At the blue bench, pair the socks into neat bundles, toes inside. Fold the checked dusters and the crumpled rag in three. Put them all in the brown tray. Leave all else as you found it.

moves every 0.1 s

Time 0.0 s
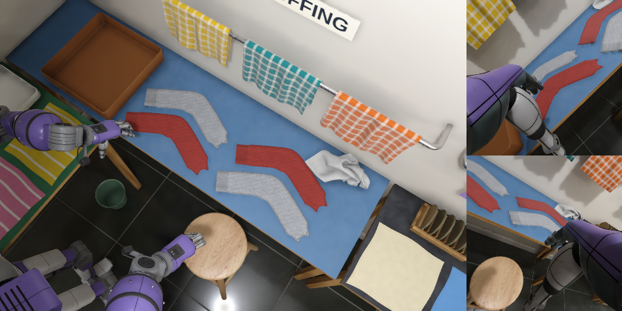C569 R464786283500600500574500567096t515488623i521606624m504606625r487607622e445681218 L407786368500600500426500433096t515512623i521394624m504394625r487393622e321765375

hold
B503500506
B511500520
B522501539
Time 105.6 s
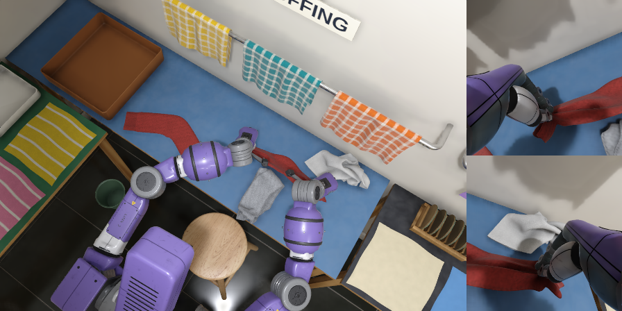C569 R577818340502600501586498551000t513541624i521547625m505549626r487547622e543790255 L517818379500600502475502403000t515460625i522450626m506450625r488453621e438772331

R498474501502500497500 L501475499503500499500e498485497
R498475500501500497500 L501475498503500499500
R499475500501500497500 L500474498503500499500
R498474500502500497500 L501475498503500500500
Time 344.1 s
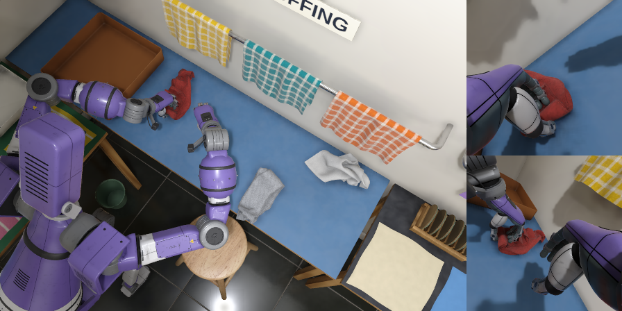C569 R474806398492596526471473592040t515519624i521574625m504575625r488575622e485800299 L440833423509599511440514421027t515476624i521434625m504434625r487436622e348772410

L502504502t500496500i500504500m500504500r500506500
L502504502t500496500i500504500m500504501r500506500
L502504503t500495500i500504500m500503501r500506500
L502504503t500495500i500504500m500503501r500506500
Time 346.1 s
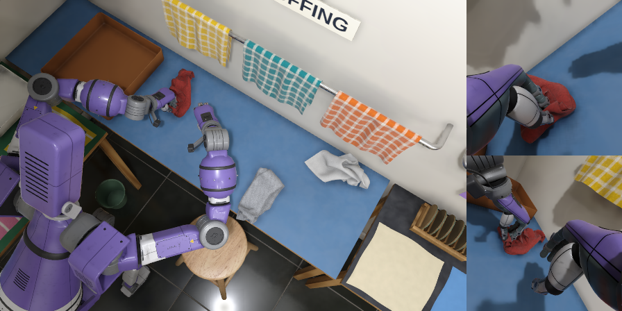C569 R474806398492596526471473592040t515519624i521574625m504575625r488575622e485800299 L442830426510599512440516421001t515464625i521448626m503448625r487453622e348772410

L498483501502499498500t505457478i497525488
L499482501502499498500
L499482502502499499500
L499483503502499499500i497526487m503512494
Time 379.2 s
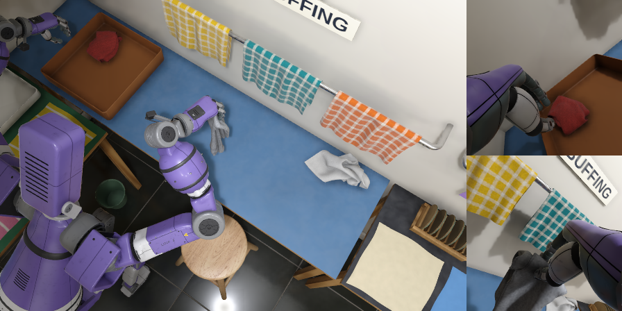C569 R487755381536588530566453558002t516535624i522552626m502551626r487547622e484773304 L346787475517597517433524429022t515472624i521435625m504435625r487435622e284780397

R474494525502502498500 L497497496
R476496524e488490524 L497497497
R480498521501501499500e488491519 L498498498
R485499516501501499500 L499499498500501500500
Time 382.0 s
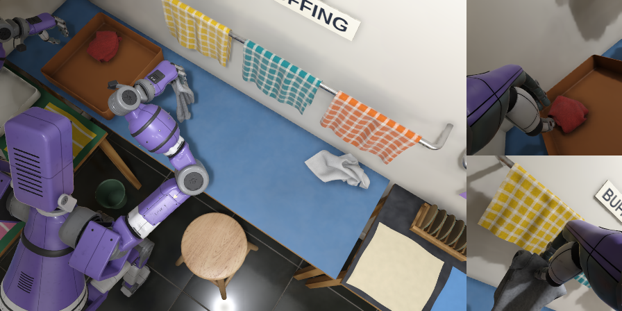C569 R457753411534586537557450565002t516535624i522552626m502551626r487547622e471768335 L344786473517597517432524430022t515472624i521435625m504435625r487435622e281778395

L503500500 B500500502
L504500500500501500500 B500500502
L507500501 B500500505
L510500501500502500500 B500500507
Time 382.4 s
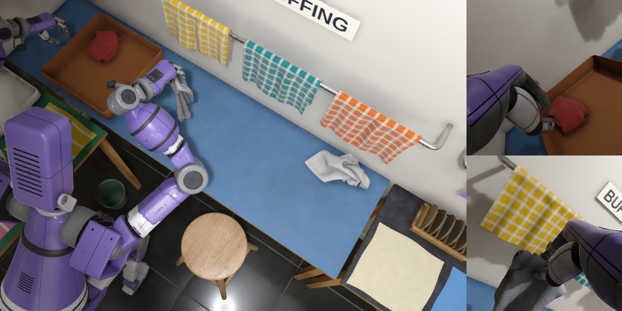C569 R456753412534586538557450565002t516535624i522552626m502551626r487547622e470768336 L345786473517597517432524431022t515472624i521435625m504435625r487435622e281778395

L513500501500502500500 B500500510
L516500501500503500500 B500500513
L519500501500503500500 B500500515
Rt504539480 L522500501500503500500 B500500516
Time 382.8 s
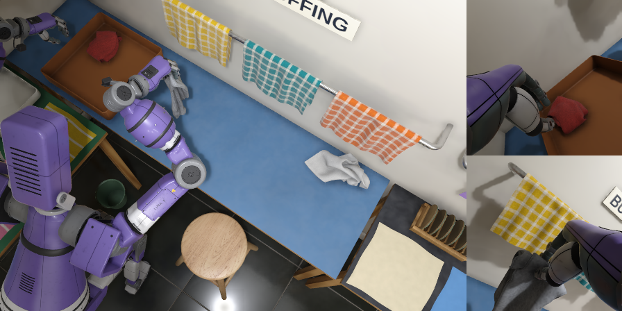C569 R451753415532586539554450567002t516535624i522552626m502551626r487547622e468768340 L345786473517597517432524431022t515472624i521435625m504435625r487435622e281777395

L524500501500503500500 B500500518
L526500501500504500500e515494509 B500500520
L528500501500505500500 B500500522
L529500501500505500500 B500500523
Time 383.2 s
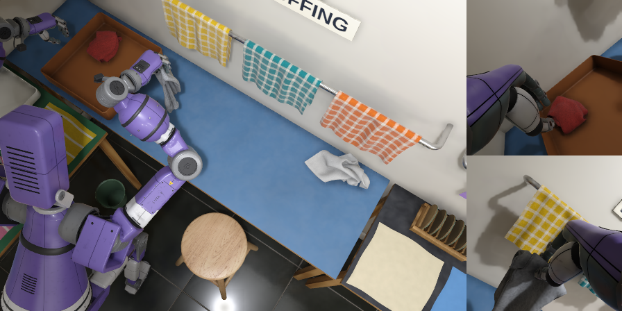C569 R443753421530586541550450570002t516535624i522552626m502551626r487547622e465769346 L345785473517597517432524431022t515472624i521435625m504435625r487435622e281776394

L531500501500505500500 B500500524
L532500502500504500500 B500500524
L532500502500504499500 B500500524
L533500502500505499500 B500500525
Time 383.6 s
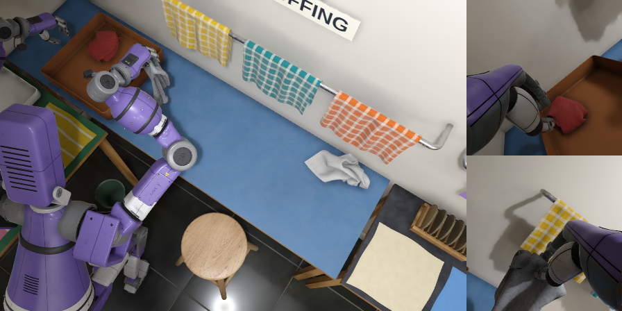C569 R433753427527586543545450574001t516536624i522553626m502551626r487547622e461768353 L345786473517597516432524430022t515472624i521435625m504435625r487435622e282775394

L533500501500505500500 B500500525
L532500501501505500500 B500500524
L531500501501505500500 B500500524
L530500502500505500500e520495507 B500500523
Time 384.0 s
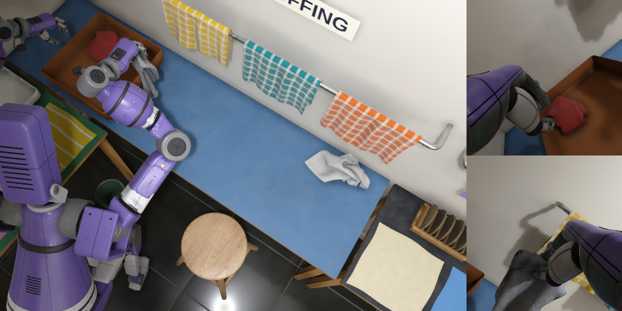C569 R423753432524586544540450577001t517536624i522553626m502551626r487547622e456769361 L345786473517597517432524431022t515472624i521435625m504435625r487435622e283775392

L528500502500504500500 B500500522
L527499501500504500500 B500500521
L526501501500504500500 B500500520
R500500500 L523500501500503500500 B500500517
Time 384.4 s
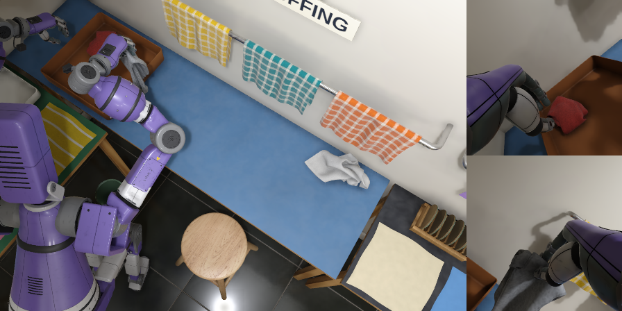C569 R415753435522586546536450579001t517536624i522553626m502551626r487547622e451768367 L345785473517597517432524431022t515472624i521435625m504435625r487435622e285773391

L520500501500503500500 B500500515
L517499501500503500500 B500500513
L515500501 B500500512
Rm503487493 L511500501500501500500 B500500509
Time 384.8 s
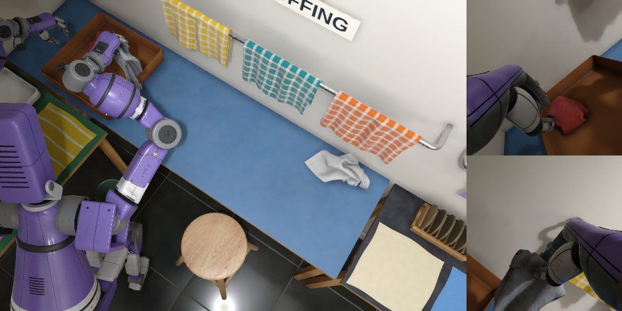C569 R409753437520586547532450580001t517536624i522553626m502551626r487547622e448768370 L345786473517597517432524430022t515472624i521435625m504435625r487435622e286773390

L508500500501501500500 B500500506
L505500500 B500500504
hold
hold
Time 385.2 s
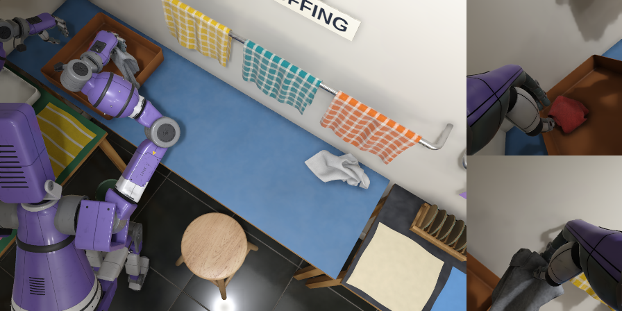C569 R407753438519586547531450580002t518535625i522552626m509551626r487547622e446768372 L344786473517597517432524430022t515472624i521435625m504435625r487435622e286773390

hold
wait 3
R497500505
R493500511501501500500
R489500518
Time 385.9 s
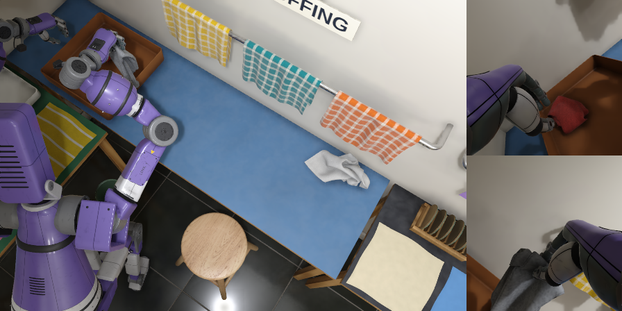C569 R406753441519586547532449580002t518535625i522552626m509551626r487547622e445768372 L345786473517597517432524430022t515472624i521435625m504435625r487435622e286773390

R487500521502501499500
R488500523502501499500
R489500524502501499500
R490500524502501500500
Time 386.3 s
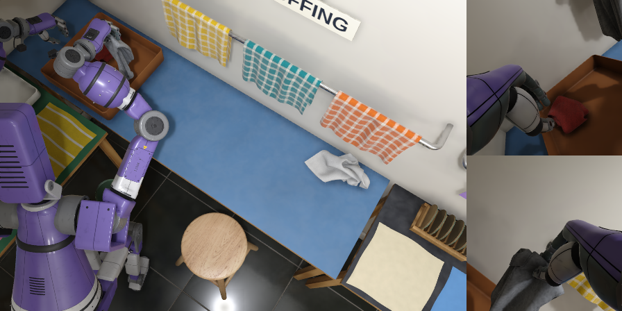C569 R401753451521585548533447579002t518535625i522552626m509551626r487547622e438767376 L344786473517597517432524430022t515472624i521435625m504435625r487435622e286773390

R491500524503501500500
R492500524503502499500
R493501524
R494500524502501499500
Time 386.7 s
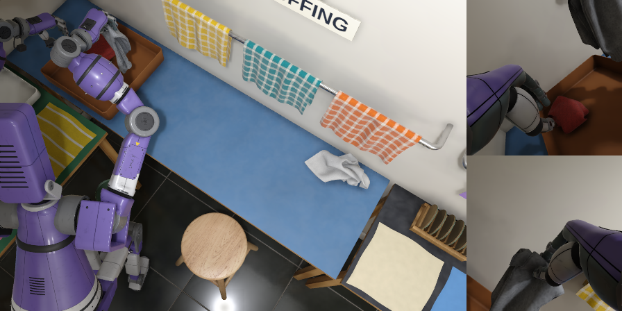C569 R398753460523584550534445577002t518535625i522553626m509551626r487547622e430767379 L345786473517597517432524430022t515472624i521435625m504435625r487435622e286773390

R496500524503501499500e486496503
R497501524
R498502525502501500500
R500504526502501499500
